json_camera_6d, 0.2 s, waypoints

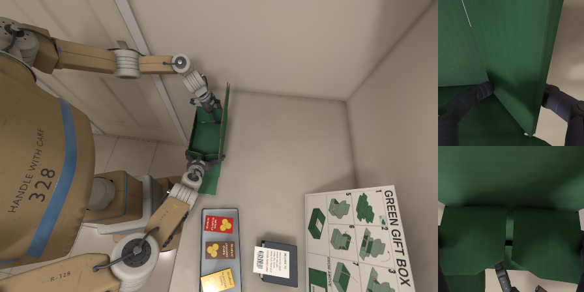R -61 35 860, 15 -39 91, -99 -13 10, 126, tips 0 -81 142, 0 79 143. L 3 -138 927, 41 44 80, 17 -90 41, 40, tips 0 30 146, 0 -27 146. Base. Camera 1670, -4 -41 -91
{"right": {"position": [-0.061, 0.035, 0.860], "rotation": [-0.079, 0.909, 0.409, -0.986, -0.132, 0.104], "gripper": 0.126, "thumb": [0.000, -0.081, 0.142], "index": [0.000, 0.079, 0.143]}, "left": {"position": [0.003, -0.138, 0.927], "rotation": [-0.895, 0.029, 0.446, 0.173, -0.898, 0.405], "gripper": 0.040, "thumb": [0.000, 0.030, 0.146], "index": [0.000, -0.027, 0.146]}, "base": [0.000, 0.000, 0.000]}

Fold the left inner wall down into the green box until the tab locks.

{"right": {"position": [-0.062, 0.036, 0.863], "rotation": [-0.076, 0.910, 0.408, -0.987, -0.128, 0.100], "gripper": 0.126, "thumb": [0.000, -0.066, 0.148], "index": [0.000, 0.056, 0.151]}, "left": {"position": [0.003, -0.137, 0.926], "rotation": [-0.894, 0.029, 0.447, 0.174, -0.897, 0.407], "gripper": 0.025, "thumb": [0.000, 0.026, 0.146], "index": [0.000, -0.025, 0.146]}, "base": [0.000, 0.000, 0.000]}
